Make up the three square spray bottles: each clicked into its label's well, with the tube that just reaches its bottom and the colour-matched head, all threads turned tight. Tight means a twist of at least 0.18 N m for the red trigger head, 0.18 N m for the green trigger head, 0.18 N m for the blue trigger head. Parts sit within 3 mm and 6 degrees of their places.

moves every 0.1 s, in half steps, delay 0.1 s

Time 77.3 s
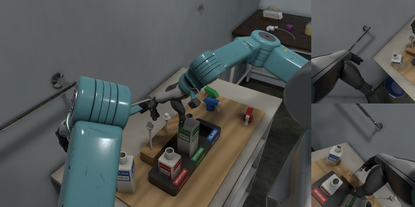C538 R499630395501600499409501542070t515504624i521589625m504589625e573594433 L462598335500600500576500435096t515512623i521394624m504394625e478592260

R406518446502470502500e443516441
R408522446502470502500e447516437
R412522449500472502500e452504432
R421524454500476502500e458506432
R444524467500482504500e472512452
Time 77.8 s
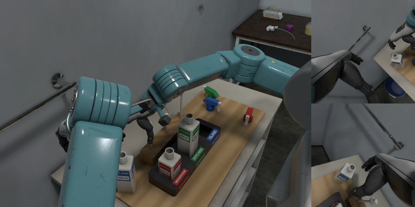C538 R477634382502600500402502519070t515504624i521589625m504589625e561596418 L462598335500600500576500435096t515512623i521394624m504394625e478592260

R466522480500488504500
R485512494
R494506499
hold
hold
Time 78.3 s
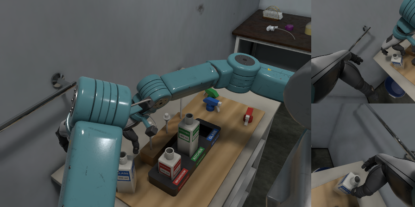C538 R468638377500600499400500510070t515504624i521589625m504589625e556598410 L462598335500600500576500435096t515512623i521394624m504394625e478592260

R502510500502498500500
R502524500
R500538500
R500548500t500505500i500498500m500497500
R500552500t500507500i500495500m500495500
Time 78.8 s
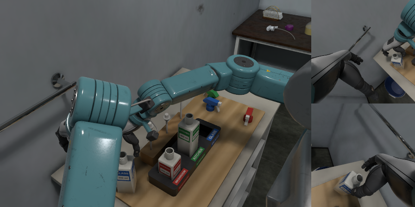C538 R469643377500600500400500509070t515504624i521589625m504589625e556600411 L462598335500600500576500435096t515512623i521394624m504394625e478592260

R500550500t500507500m500495500
R500540500t500506500i500495500m500495500
R500528500t500505500i500495500m500495500
R500514500t500504500i500495500m500495500
Rt500499500i500495500m500495500
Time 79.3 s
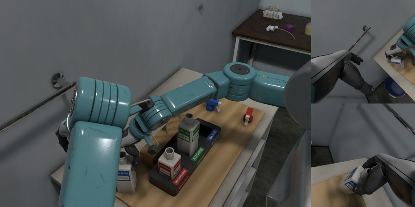C538 R469655377500600500400500509053t515513624i521582625m504581625e556607412 L462598335500600500576500435096t515512623i521394624m504394625e478592260

Ri500495500m500501500
Rt500506500i500497500m500499500
Rt501521497i500491498m500495499
Rt502532494i499483497m500490498
R500498500t502533492i499480496m500489498
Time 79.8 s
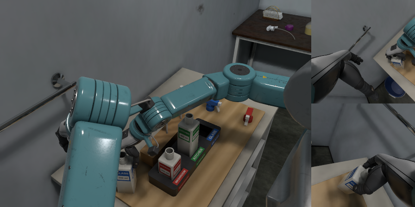C538 R469655377500600500400500509050t515514624i521579625m504580625e556607412 L462598335500600500576500435096t515512623i521394624m504394625e478592260

R500484500t502533491i499477495m500487497
R500464502
R502436502500502500500e504460499
R507410507500504500500
R515396512500508500500
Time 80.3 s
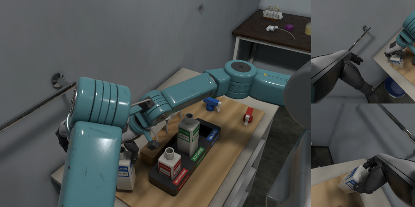C538 R469648377500600500400500510046t515517624i521578625m504579625e556603412 L461598335500600500576500435096t515512623i521394624m504394625e478592260

R524392519500510500500e519432508
R535396527500512500500e528424516
R546402536500512500500e535430527
R555412543500512498500e542446533
R562422550500512498500e549458542
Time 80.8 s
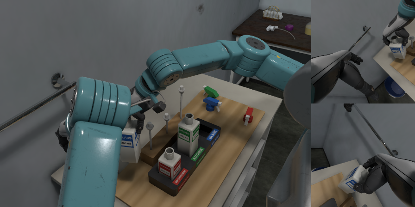C538 R478618384499600500402499520046t515517624i521578625m504579625e565583418 L462598335500600500576500435096t515512623i521394624m504394625e478592260

R572434555500512500500e556466551
R579444560500512500500e562470554
R581454564498512498500
R584464567498512498500
R586474569500512498500
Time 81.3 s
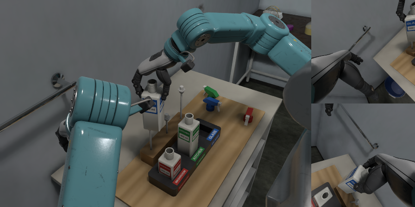C538 R498602400499600500405500531046t515517624i521578625m504579625e582576432 L462598335500600500576500435096t515512623i521394624m504394625e478592260

R588482571500514498500
R588496571500514498500
R588510569500512498500
R584532567500512498500
R577552562498512498500
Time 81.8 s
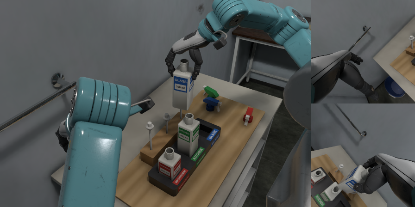C538 R521601418499600500409499541046t515517624i521578625m504579625e604580446 L462598335500600500576500435096t515512623i521394624m504394625e478592260

R564574552498512498500
R551588541500514498500e565548528
R539600529500514498500e552544521
R528606522500512498500e538546515
R516606514500510498500
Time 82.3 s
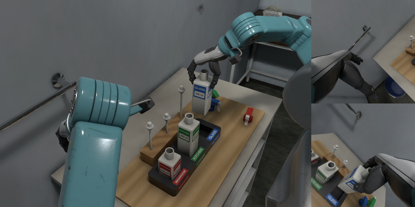C538 R536623430500600500415500552046t515517624i521578625m504579625e620593453 L462598335500600500576500435096t515512623i521394624m504394625e478592260

R511598507500510500500
R506576503500508500500
R502548500500506500500
R500522498
R500508498
